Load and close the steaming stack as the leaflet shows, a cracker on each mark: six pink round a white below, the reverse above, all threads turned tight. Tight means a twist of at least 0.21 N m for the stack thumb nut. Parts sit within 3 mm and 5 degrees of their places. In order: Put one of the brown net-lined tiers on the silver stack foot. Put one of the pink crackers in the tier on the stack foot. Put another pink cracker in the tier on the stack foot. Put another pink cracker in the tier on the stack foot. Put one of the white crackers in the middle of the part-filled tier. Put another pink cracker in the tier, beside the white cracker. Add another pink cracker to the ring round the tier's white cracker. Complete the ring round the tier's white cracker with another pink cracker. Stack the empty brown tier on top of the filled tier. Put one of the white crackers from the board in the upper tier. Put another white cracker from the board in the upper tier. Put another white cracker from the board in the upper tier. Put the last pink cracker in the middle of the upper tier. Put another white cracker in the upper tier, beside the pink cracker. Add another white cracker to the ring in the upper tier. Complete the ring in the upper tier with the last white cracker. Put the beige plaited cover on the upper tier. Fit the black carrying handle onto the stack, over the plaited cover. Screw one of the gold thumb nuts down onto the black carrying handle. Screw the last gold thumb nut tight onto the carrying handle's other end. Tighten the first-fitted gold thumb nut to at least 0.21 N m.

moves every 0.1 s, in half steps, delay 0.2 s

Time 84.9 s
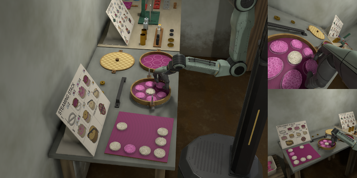C537 R540797650500600500447500585032t521521632i521590633m508554576r486551568e644754639

R500520500
R500514500t500505499i501496499r500501500
Rt500502500i500499500
R500498500t500500501i500500501r500499500
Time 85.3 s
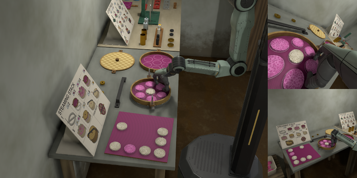C537 R540800650500600500447500585032t521521632i521590633m508554576r486551568e644754639

R500494500t500499502i500500502r500499500
R500492500t498499502i499500502
R500494500t497499503i499501503
Rt499499503i499502504
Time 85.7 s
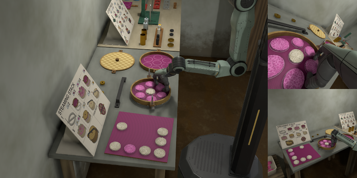C537 R540800650500600500447500585034t521520634i521591635m508554576r487551568e644754639

Rt501499502m500499506r500499505
Rt501499501i500501501m500498509r500499506
R500496500i500501500m500499508r500499507
R500476500i500502500m500500505r500499505
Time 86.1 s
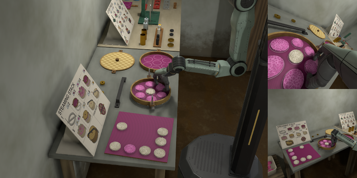C537 R540799650500600500447500585035t520519637i520593639m508553579r487550571e644754639

R500456500i500501500m500501503r500499504
R500450500m500500503r500500503
R500454500m500500503r500500502
R500472500r500500502
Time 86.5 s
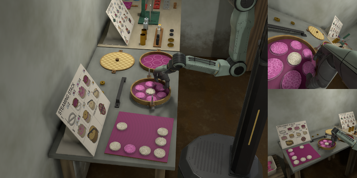C537 R540793650500600500447500585036t520518637i520595638m508552587r487548577e643754639

hold
hold
hold
Rt500499501i500501501m500500501
Rt501493506i500508507m499501514r500499506
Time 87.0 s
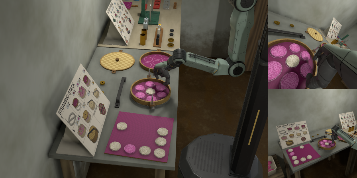C537 R540788650500600500447500585036t520518637i520595638m508552589r487548580e642754639

Rt503483510i503519511m498513537r499503531
Rt499476509i504522509m497546554r498526557
Rt498478504i506516504m498569543r496569556
Rt500487501m499558520r499567532
Rt500494500i503505499m501526502r500548506
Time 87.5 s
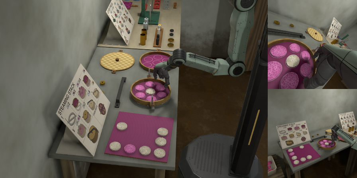C537 R540788650500600500447500585071t522501647i522615650m506567630r486552615e642754639

Rm500509499r500520498
hold
R500486500t499505501i500496500m500497500r500496499
R499462502t499508501i500492501m500491500r500491500
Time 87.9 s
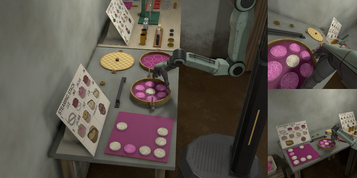C537 R540788650500600500447500585115t520487648i527625649m505624650r484625646e642754639

R496444517498500499500t500510501i500490500m500488500r500489500
R490434544497500497500t500510500i500490500m500489500r500490500
R486448568495498496500t500511500i500490500m500489500r500489500
R483480584495498496500t500511500i500490500m500489500r500489500
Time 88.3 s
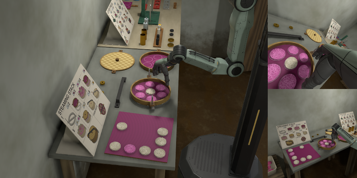C537 R540781652500600500447500585102t520495649i527616650m505616650r484617646e639754638

R483504594495498496500t500511500i500490500m500489500r500489500
R482514599495498496500t500511500i500490500m500490500r500490500
R479516602495498496500t500510500i500489500m500490500r500490500
R481518603495498496500t500509500i500489500m500489500r500489500
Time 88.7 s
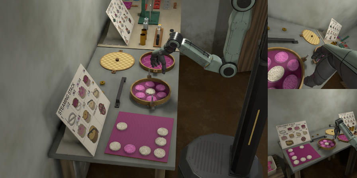C537 R536775669503600495446506584074t520509649i527603650m505602650r484602646e631755638

R481518603495498496500t500509500i500489500m500489500r500489500
R481518603495498496500t500509500i500495500m500495500r500495500
R479518604495498496500t500503500i500495500m500496500r500496500
R479518604495498496500t500503500
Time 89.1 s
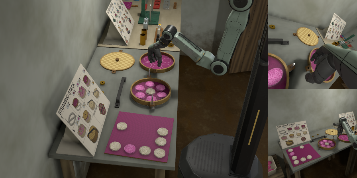C537 R532779691507599489445513582048t520521649i527589650m505588650r484589646e621754643

R479518602497498497500i500498500m500499500
R479518602497498497500t500509498i500495499m500497499
R479518602495498496500t500502500i500499500m500499500
R479518602495498496500i500501500
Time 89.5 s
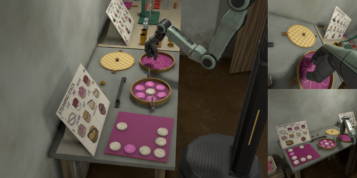C537 R528782714510598485443519580039t520526649i527584650m505584650r484585646e609750654

R479518602495496496500m500501501
R479518599497496495500
R480518587498498496500
R485522563498500499500
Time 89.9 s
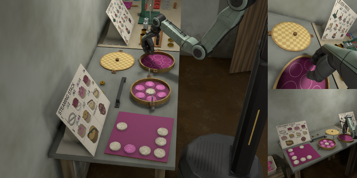C537 R524787739515597479442526577036t520528649i527584650m505584650r484585646e596740674

R491520536
R497512513
R499504502
hold
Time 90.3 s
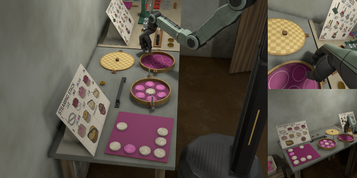C537 R521790751517596477442528577037t520528649i527584650m505584650r484585646e592735682

hold
hold
hold
R501500498
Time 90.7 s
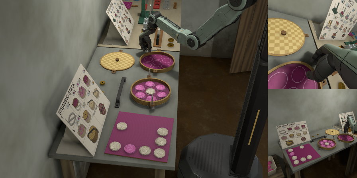C537 R521791751516596478442527577037t520528649i527584650m505584650r484585646e592735681

hold
hold
hold
R501516498
R503530497
